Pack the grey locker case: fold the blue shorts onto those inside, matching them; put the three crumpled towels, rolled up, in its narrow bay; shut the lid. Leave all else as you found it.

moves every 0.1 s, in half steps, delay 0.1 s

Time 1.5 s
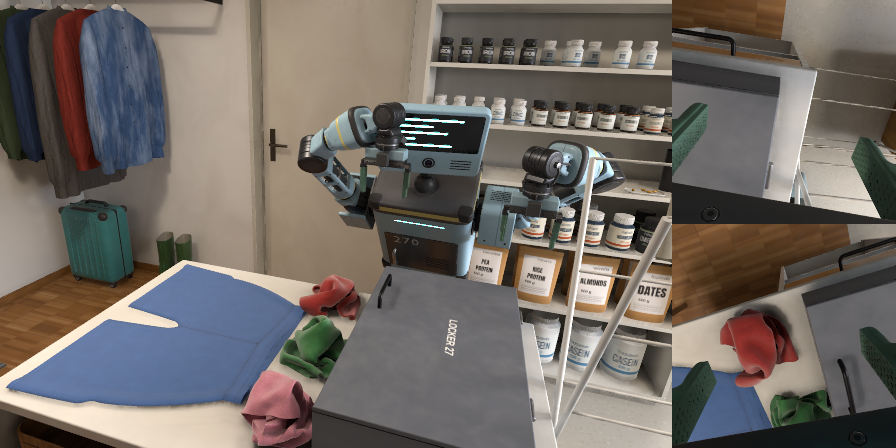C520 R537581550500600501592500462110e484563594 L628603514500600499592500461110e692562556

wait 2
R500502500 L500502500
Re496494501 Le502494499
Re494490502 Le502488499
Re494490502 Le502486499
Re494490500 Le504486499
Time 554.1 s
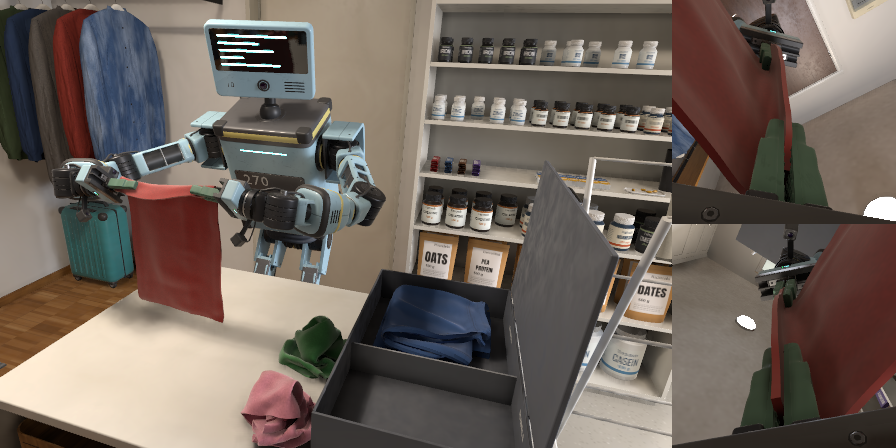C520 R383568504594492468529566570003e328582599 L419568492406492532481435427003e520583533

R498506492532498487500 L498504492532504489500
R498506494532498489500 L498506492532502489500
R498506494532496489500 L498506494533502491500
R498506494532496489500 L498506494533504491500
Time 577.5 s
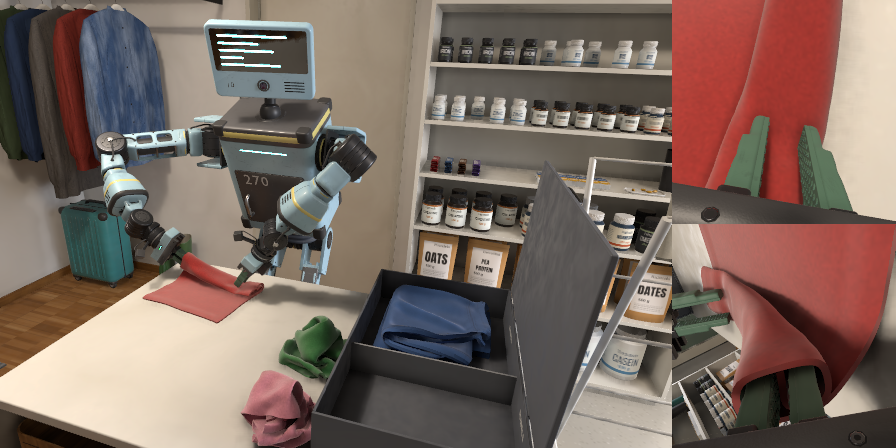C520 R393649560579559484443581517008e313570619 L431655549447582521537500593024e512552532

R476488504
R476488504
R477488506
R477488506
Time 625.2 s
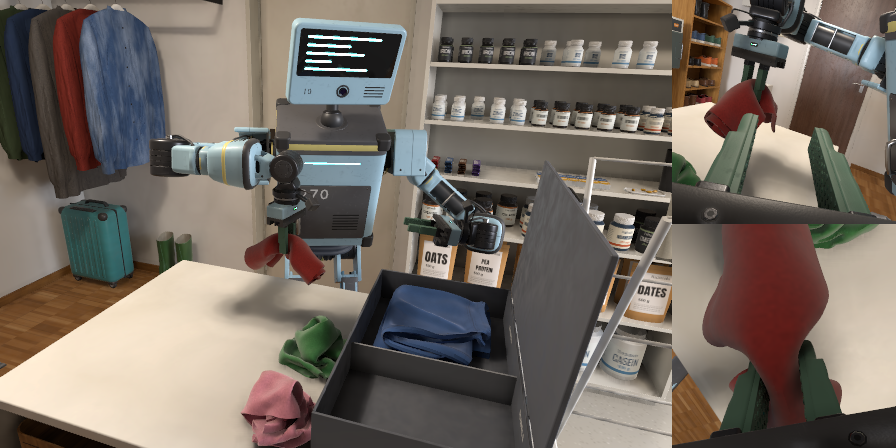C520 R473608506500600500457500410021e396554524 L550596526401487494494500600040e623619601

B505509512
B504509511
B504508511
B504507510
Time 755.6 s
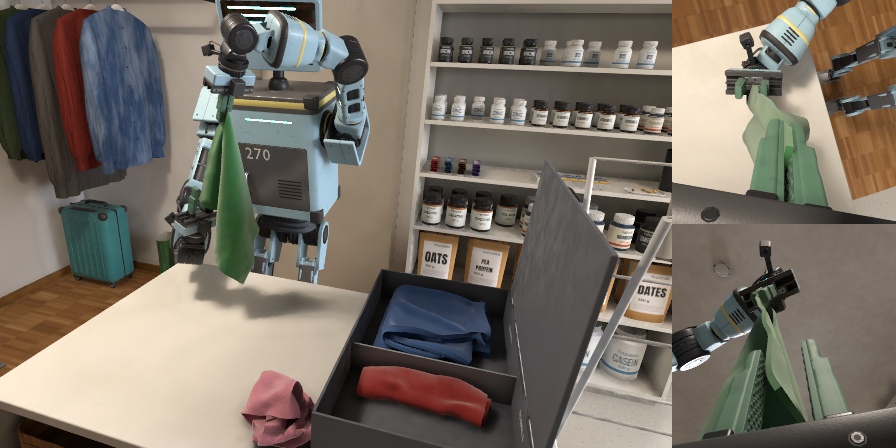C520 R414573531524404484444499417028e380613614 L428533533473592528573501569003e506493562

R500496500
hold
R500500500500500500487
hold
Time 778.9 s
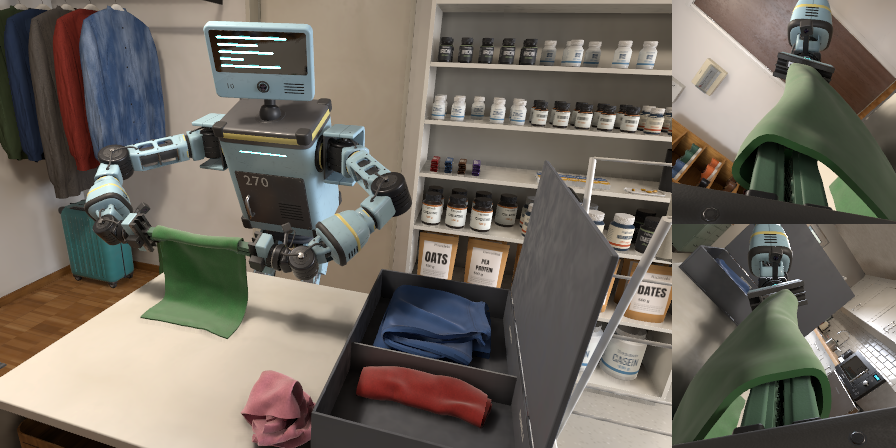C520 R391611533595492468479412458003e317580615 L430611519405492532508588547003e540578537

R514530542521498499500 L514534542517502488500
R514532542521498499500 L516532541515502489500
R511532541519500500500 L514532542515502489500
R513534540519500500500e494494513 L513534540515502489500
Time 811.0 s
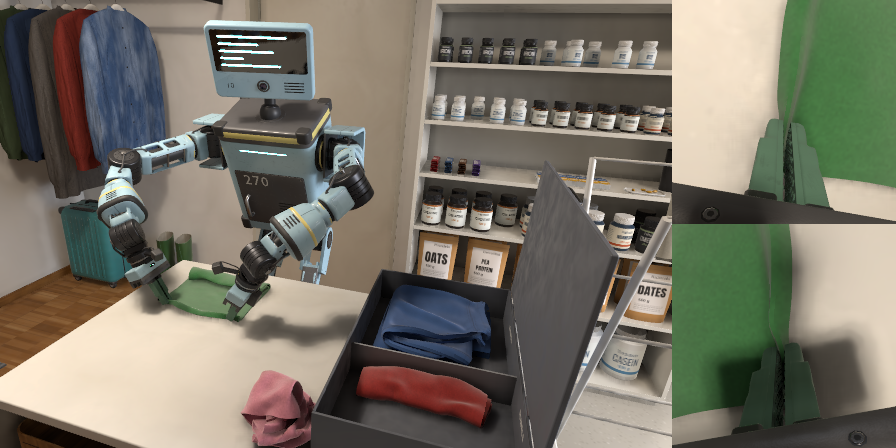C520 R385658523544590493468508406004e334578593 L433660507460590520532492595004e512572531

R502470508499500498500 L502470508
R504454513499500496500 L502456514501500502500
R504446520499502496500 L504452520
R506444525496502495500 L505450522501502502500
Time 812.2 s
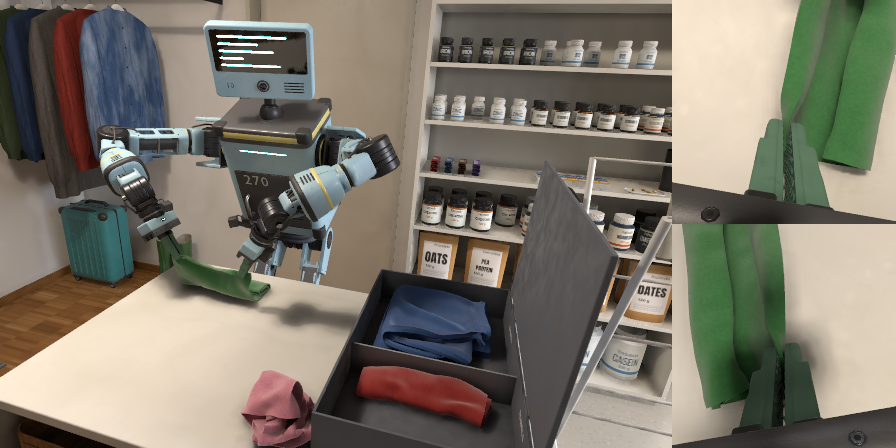C520 R391630541550585484467502406004e319562610 L438634524455588517533499594004e529550535

R521486556488500496500 L519488551492502507500
R521496558488500496500 L517498553491502505500e530488513
R521504558491500497500 L517506551491502505500e533506510
R521514558489500497500e488502529 L519516553489500506500e536522507
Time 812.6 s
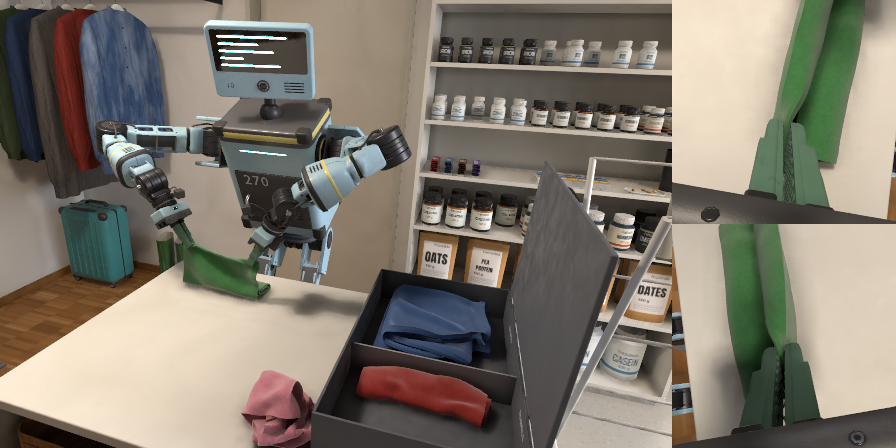C520 R396627554553582477466495406004e314560619 L442632535451586513534505594004e536546538

R521524558489500497500e487504530 L520524554490500508500e540536506
R519530553491500497500e490518522 L516526548492502507500e533546506
R517534545493500498500e489546523 L514530537493502504500e532558506
R514534535491500499500e488576533 L511530532493502504500e537578509
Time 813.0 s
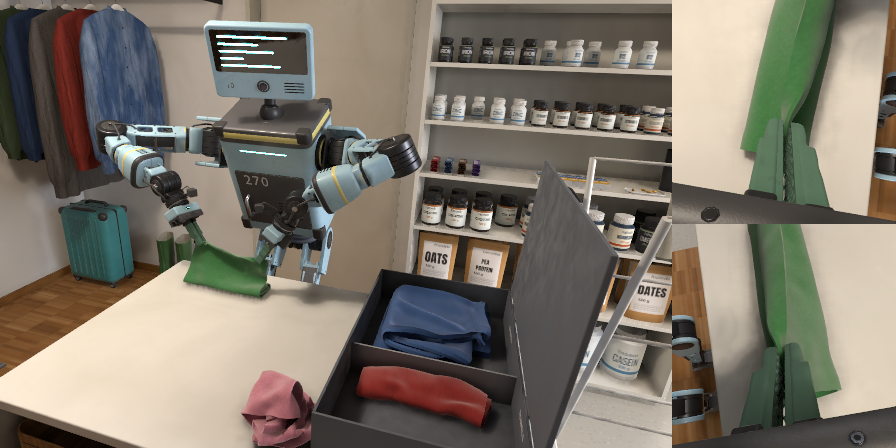C520 R400632566554579471466489407004e311562625 L446636547447584508534513593004e544553540

R511536532492500501500e490592541 L510532530493502504500e541596516
R507538529492502501500e495590544 L511532526493500504500e539598523
R507538527492502501500e501578542 L512534523493500504500e532590527
R506542525490500501500e505570540 L509540522491500505500e525584532
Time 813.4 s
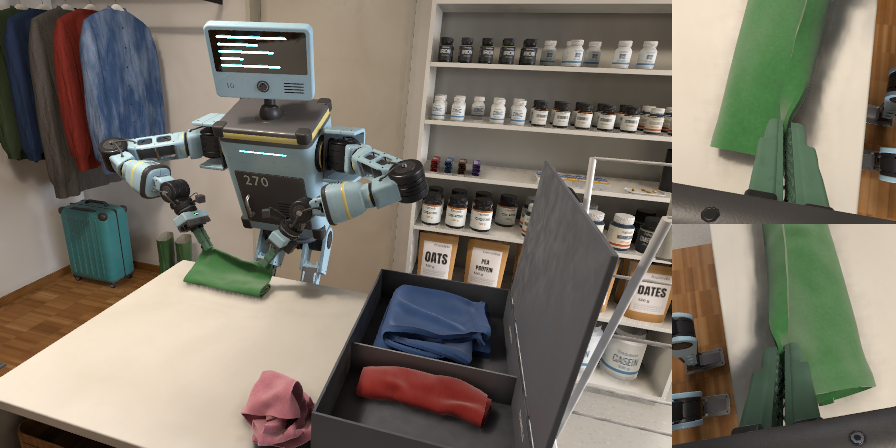C520 R403640573554577466466484407004e310579633 L448642553444583504535519592004e552572543

R507544523490500501500e508558537 L507542521489500504500e520572529
R506544517492500501500e509544527 L505542515490500503500e514556525
R503540510492500502500e508534518 L504538507493502504500e509542520
R501534504e506526513 L501532502e504532513
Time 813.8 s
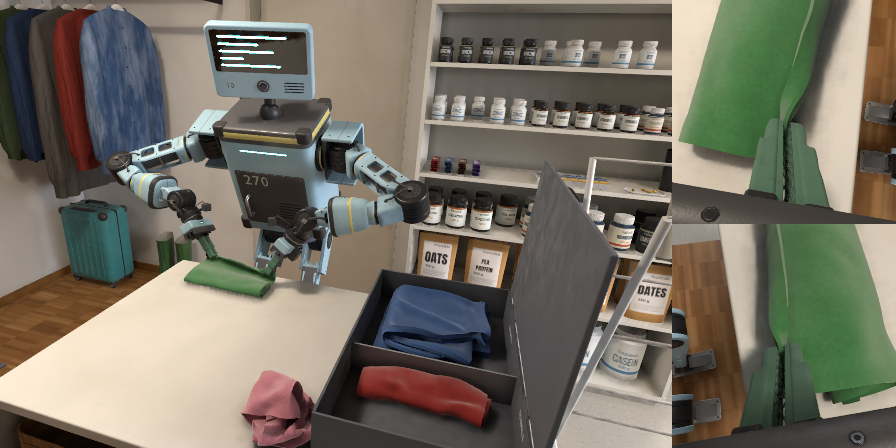C520 R405649578554575462466478409004e311592641 L450651558442581499534526591004e557587549

R500524500e505520509 L501526502498500501500e501524508
R500512500 Le499512504
L500504500
hold
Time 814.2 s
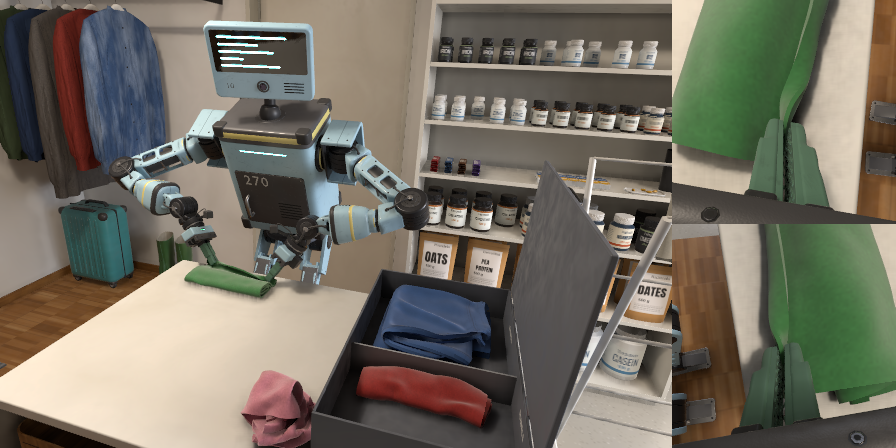C520 R405654579554575460466476409004e312596643 L450656558441581498534528590004e557592551

hold
hold
R501500504502500499511 L501498504503500501511
R502498508503500497526e501504508 L503496510507500502526e509504508
R504494513504498494500e499504515 L506494513509502503500e514504512
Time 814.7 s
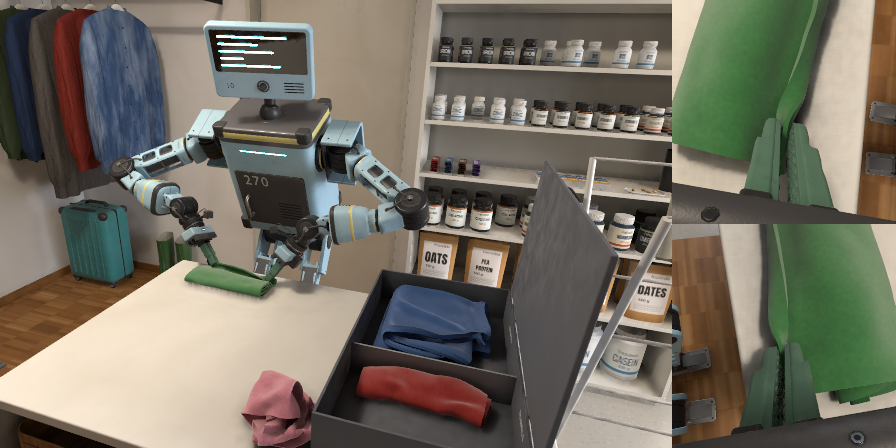C520 R405654579554575461466477409008e312596643 L450656558441580498534527590014e558592551

R503492516505498490512e495498518 L509492514512502504505e517498513
R498484513504498488500 L511484507512502504500
R491478511504498488500 L513476500513502506500
R484472508505498490500 L517470494513502506500
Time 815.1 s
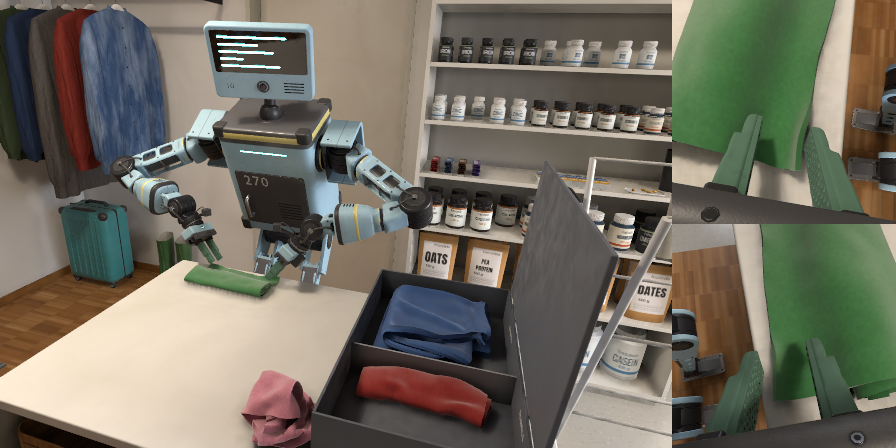C520 R405652582559572464466482408034e311595646 L452654561439579505534520592034e561591554

R478466505505498490500 L520466489514502504500
R468462500505500490500 L522462478512500504500
R460460494504500492500 L523460467509500503500
R456462487502500493500 L522460459507502502500
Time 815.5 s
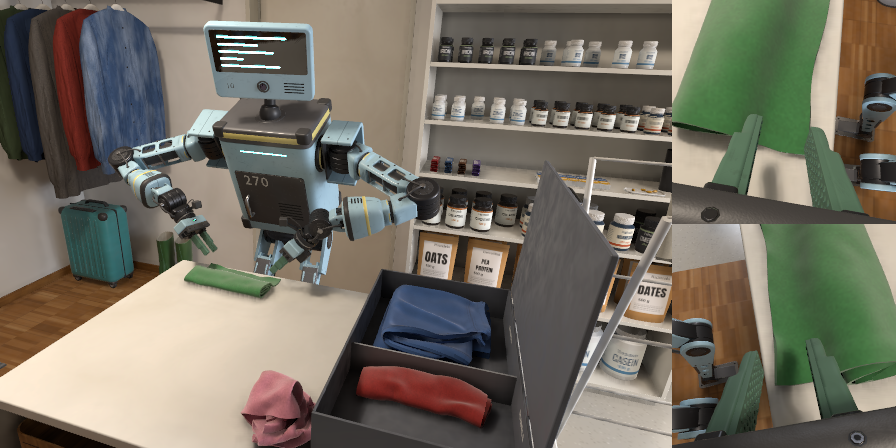C520 R400645583565569467465488407034e308587652 L457647558436576513534513593034e566585556

R449464481503500495500 L522462451505502503500
R450472476 L517470448503500503500
R456478476 L512476454
R474488485 L508486472
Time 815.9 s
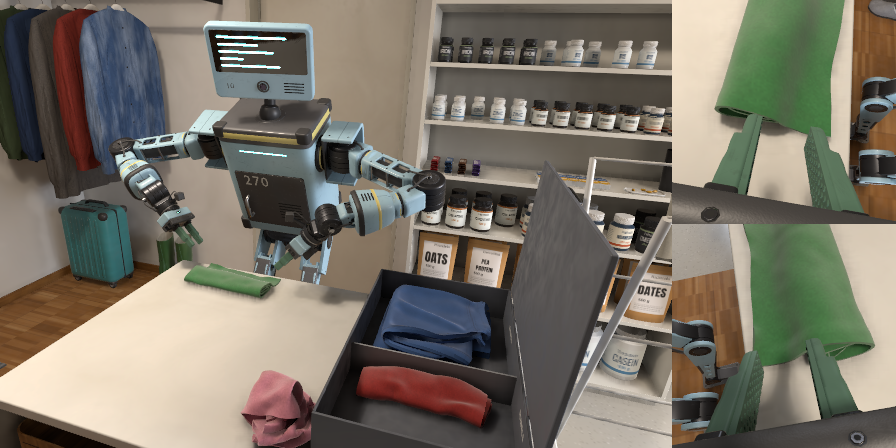C520 R390637579567567468465491407034e307581657 L461639548435574516535510593034e570580559

L503496491
L500500500
hold
R501500497498498501500 L500500500498502501500
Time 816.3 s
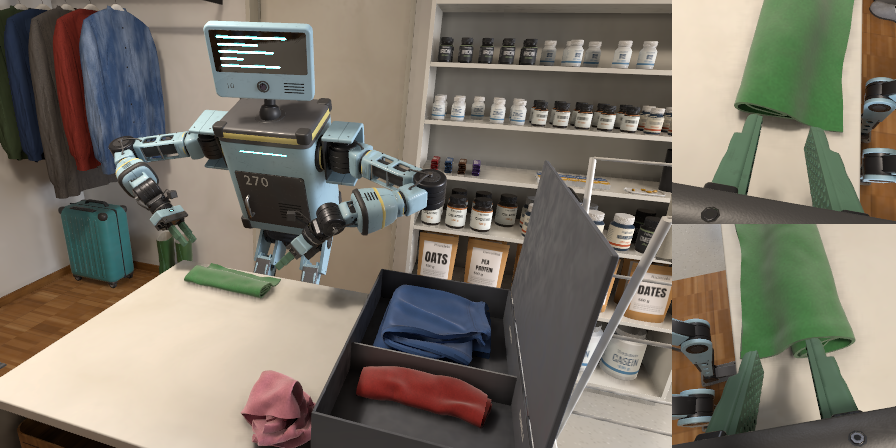C520 R386636577567567468465491407034e307580658 L462637544435574516535510593034e570579559

R503498489485494505500 L498498494487506504500
R504496480471490509500 L496496487473512509500
R506494473462488512500 L497492484466516511500e509490508
R507492470459486516500 L497490484462518512500
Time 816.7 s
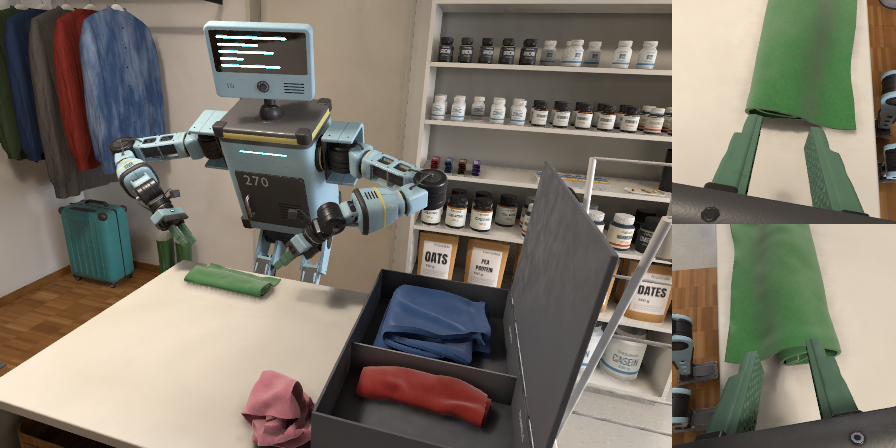C520 R387635574566565462470476408034e307580657 L462636542432573511540524588034e571579559

R509492470457486516500 L496490482459518511500
R509490470457486516500 L496490482459518509500
R512486471453484517500 L496488482457518510500
R512484471451482518500e501504489 L496486482453520511500
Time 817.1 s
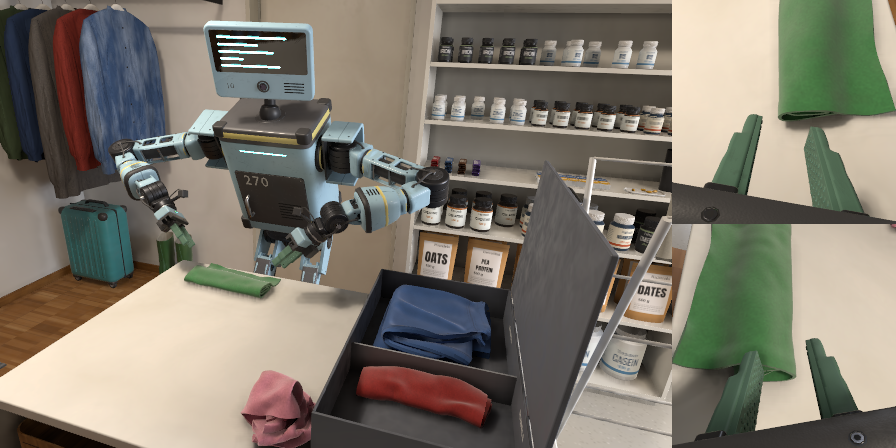C520 R389633567563558448486444419034e307582656 L461634538427568499548553570034e573578561

R514482472449482519500 L496486482453520509500
R516480472449480519500 L496484482450520508500
R519478475448480521500 L496482482447520507500
R519476475444478523500 L498482482445520505500
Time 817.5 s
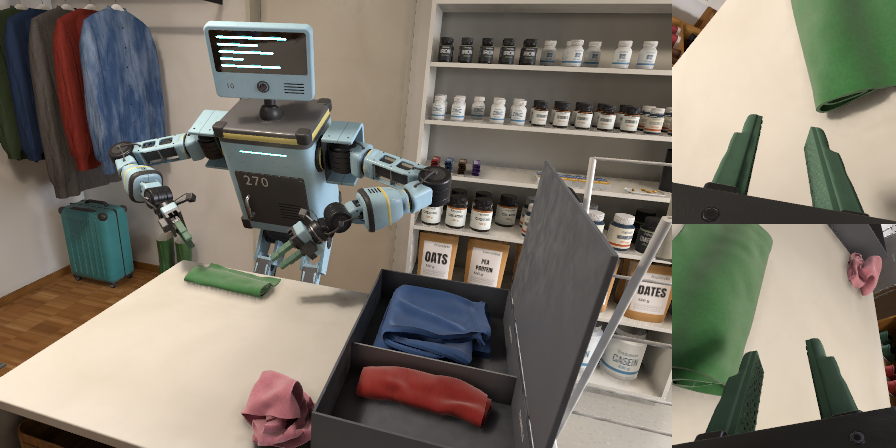C520 R392629561564545437506416446034e308584653 L460630535421560486552577537034e575578564

R524474477440476522500 L498480482440522503500
R527472479436474523500 L498478482435522502500
R530472484434474524500 L499476484434522503500
R533470485433474526500 L499474484433522501500
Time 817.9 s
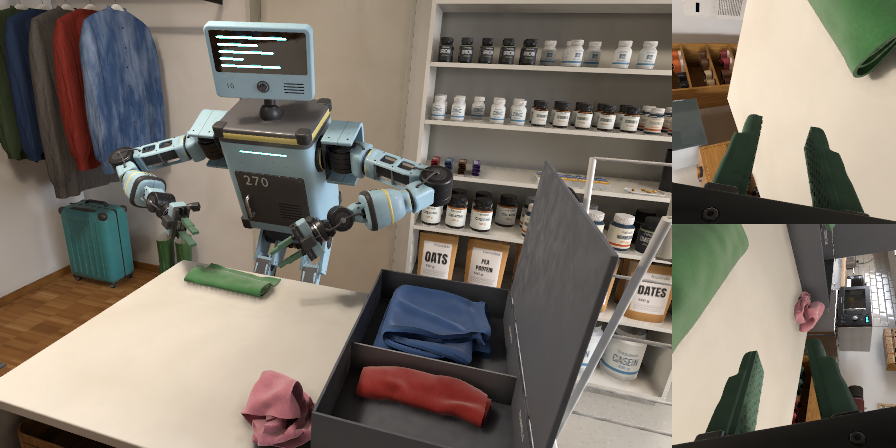C520 R398623556569526433529405493034e309589650 L459626531416548475552585489034e577578567

R535470491433472526500 L499474484430520500500
R536472494430470525500 L499472485425520497500
R538476500432470524500 L501472489427518497500
R539478504432470524500 L499470490427518497500
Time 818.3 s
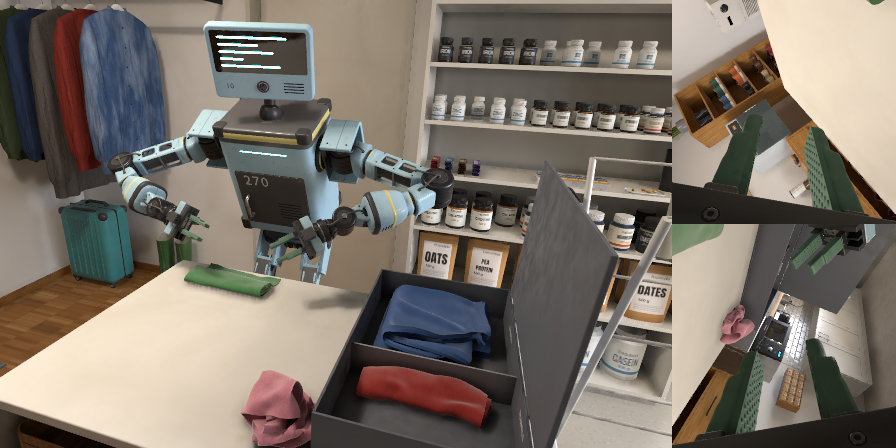C520 R406617555580507440542422547034e310593644 L459620528411532467546565440034e578581570

R537480509433470522500 L499472492429516496500
R533486512437470521500 L500474494433514495500
R533490512437470521500 L501474496432512493500
R535492516433468522500 L499472496426512493500
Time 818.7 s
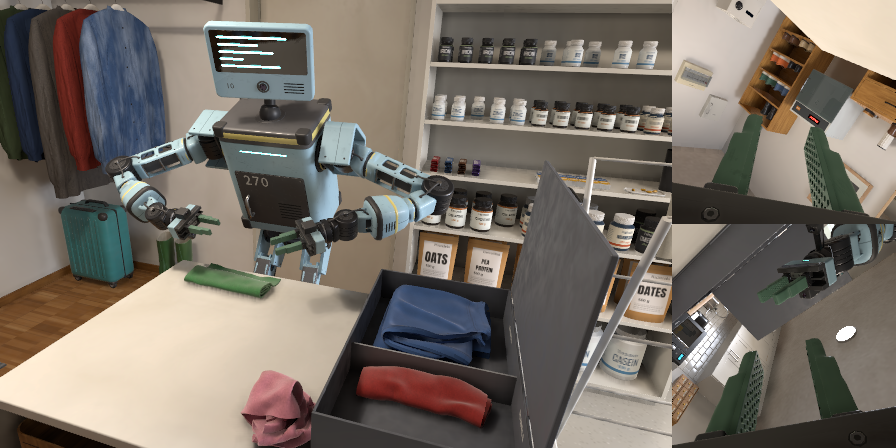C520 R414613557591496459537464586034e312594636 L459614527408517465539523411034e580588575

R536496520428464524507 L500472500420512495500
R537500522424462525500 L503470501418510493500
R535506524423458523506 L503470503415510492500
R532512525423456523500 L502470506413510493500e468588549
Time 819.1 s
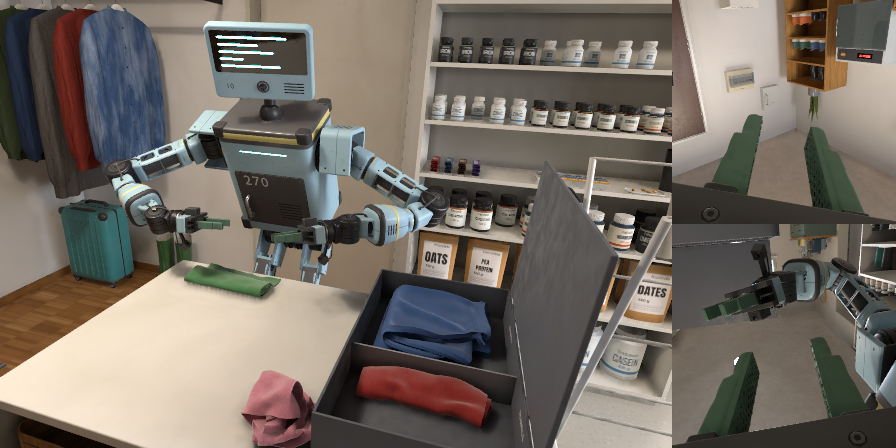C520 R422612561599499488512522597047e316595626 L460608527405501467530465411034e578601583

R526518523426456524507 L502472508414508495503e457592548
R522524522426454524500 L503474510414506495500
R517528520428452524506 L502476512414504495500
R511530513432452522500 L504478513417504496500
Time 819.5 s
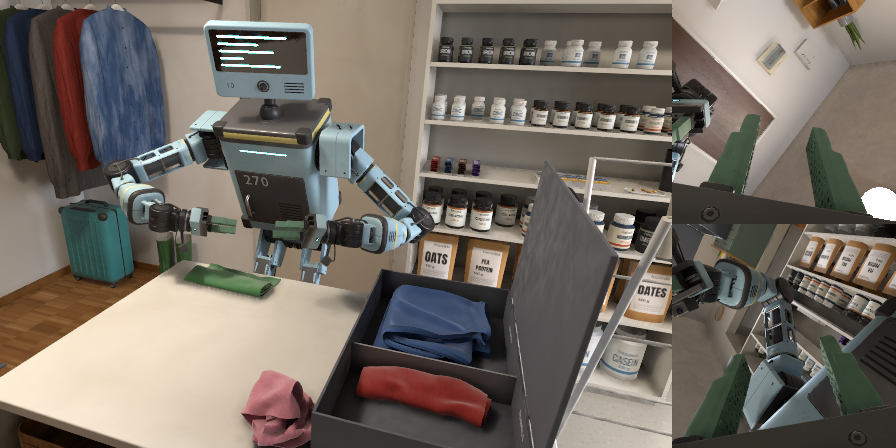C520 R427617567597519518474570566060e321592614 L461602529403487477523416451037e570619592

R508532510436452523505 L504480513419504497500
R504532505442454523500 L504482513425504497500
R500530500446456522506 L502484514428504498500
R498530494448456521500 L503488516429504500500
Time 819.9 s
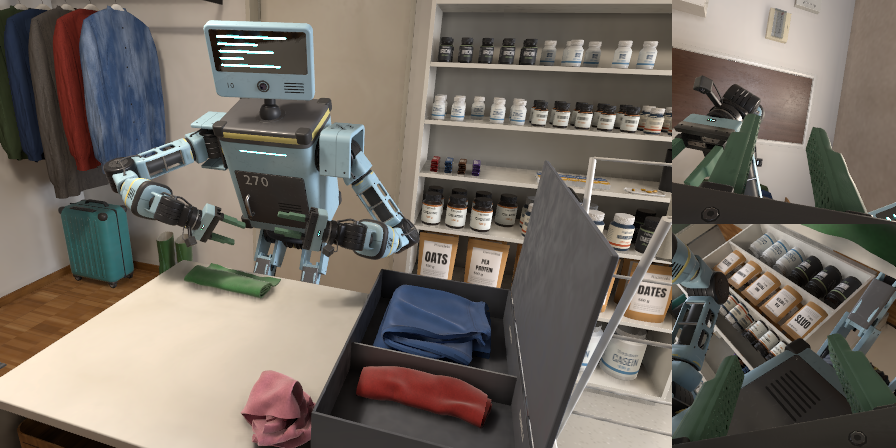C520 R429624568581547535445583514071e327588603 L462598531402480491520402506037e559631596

R495528491451456523504 L505490515431504502500
R492526490451456524500 L507490515434502503500
R491524486455458523505 L505492515438502504500
R492520484461462523500 L504492513442504502500
